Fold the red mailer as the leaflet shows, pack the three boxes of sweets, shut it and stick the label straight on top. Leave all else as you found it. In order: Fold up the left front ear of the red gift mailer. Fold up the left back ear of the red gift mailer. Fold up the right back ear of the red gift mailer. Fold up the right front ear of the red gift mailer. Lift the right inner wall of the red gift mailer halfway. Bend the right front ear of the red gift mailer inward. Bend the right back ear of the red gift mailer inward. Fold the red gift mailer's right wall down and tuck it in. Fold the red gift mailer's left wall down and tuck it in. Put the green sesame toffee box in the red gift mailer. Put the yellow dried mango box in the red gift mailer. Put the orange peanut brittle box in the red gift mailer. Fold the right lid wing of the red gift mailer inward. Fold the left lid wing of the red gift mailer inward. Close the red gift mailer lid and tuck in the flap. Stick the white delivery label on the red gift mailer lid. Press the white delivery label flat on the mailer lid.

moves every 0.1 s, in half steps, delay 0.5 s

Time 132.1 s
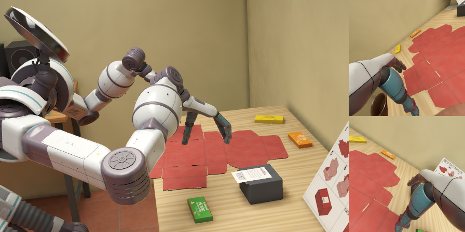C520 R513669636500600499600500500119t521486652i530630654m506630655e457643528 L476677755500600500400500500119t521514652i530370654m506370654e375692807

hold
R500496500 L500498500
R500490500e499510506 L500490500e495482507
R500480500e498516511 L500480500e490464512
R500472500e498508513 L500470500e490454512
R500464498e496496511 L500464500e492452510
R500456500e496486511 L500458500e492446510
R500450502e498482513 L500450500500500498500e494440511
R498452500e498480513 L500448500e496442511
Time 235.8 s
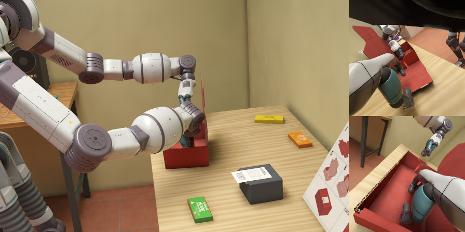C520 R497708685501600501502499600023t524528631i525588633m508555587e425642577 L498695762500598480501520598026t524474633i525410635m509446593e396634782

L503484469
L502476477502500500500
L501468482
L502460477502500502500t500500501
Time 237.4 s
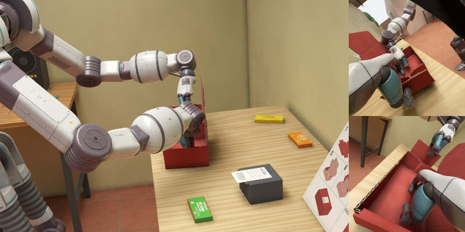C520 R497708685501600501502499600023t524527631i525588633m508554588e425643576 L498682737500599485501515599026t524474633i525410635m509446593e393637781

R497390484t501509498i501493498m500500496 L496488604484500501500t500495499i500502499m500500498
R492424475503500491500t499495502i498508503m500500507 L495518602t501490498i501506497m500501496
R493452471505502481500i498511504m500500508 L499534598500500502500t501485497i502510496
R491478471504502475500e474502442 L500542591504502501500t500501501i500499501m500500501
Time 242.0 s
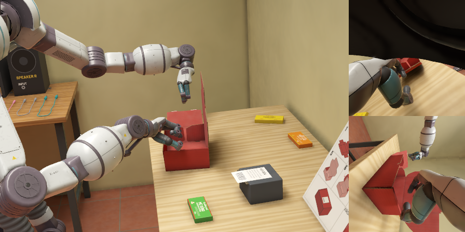C520 R493680661582556510501481598018t524531633i525585635m508554593e383654538 L498682775500596474501526596016t524467633i526416635m509445593e397628787

Rt500501500i500499500
Rt500504500i501496500
Rt500505500
Rt500504500i501495500
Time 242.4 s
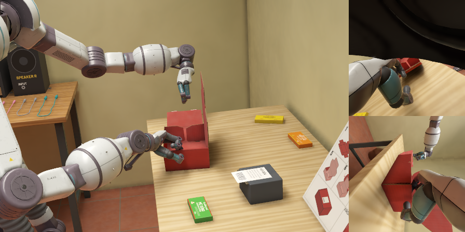C520 R492691658582556511500480598016t524533633i526583635m509554592e380655538 L498682775500597474501526597016t524467633i526416635m509445593e397628787

Ri500496500
Ri500496500
Rt499502500i500495500
Rt500502500
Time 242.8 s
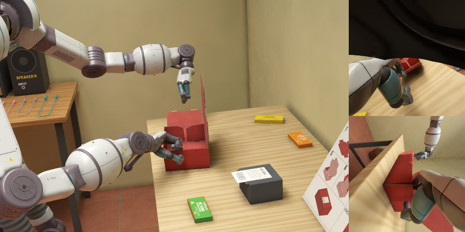C520 R492691658582556511500481598014t524534633i526582635m509554593e380655538 L498682775500597474501526597016t524467633i526416635m509445593e397628787

Rt500504500i501495500
Rt500504500i500495500
Rt500504500i500501500
Rt500504500i500502500
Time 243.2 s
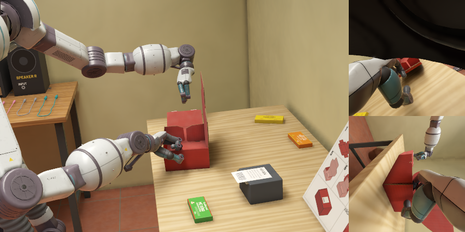C520 R492691658582556511500481598007t524538633i526576635m509554593e380655538 L498682775500597474501526596016t524467633i526416635m509445593e397628787

Rt500500499i500498499
Rt501505497i502491497m500500497
Rt501510494i502487494m500499496
Rt502513493i503487493
